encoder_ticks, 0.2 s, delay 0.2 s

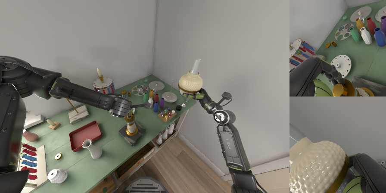R joints 8 27 7 110 -126 37 -116, 563 -253 291, 56 82 -11, 83 -56 0, 72, tips 15 5 124, 22 92 125, 6 93 125, -10 43 56, -22 41 51. L joints 108 29 -121 124 54 -74 114, 440 90 203, -1 -1 -100, -99 -15 1, 20, tips 15 -26 124, 24 -59 125, 6 -63 125, -10 -43 56, -22 -42 51. Torso joints 451. Base. Head 1 43. Camera 107 0 666, 73 1 -68, 1 -100 0
2140,2351,2122,3304,613,2467,733,72,15,5,124,22,92,125,6,93,125,-10,43,56,-22,41,51,3280,2372,677,3459,2661,1210,3345,20,15,-26,124,24,-59,125,6,-63,125,-10,-43,56,-22,-42,51,451,0,0,2048,2056,2537

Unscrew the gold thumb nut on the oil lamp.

2138,2352,2121,3304,614,2464,731,57,22,61,107,20,61,123,7,62,119,-11,42,57,-22,41,51,3227,2211,739,3263,2941,937,3758,5,16,-44,120,22,-54,123,6,-55,122,-10,-43,56,-21,-41,51,454,0,0,2048,2055,2536
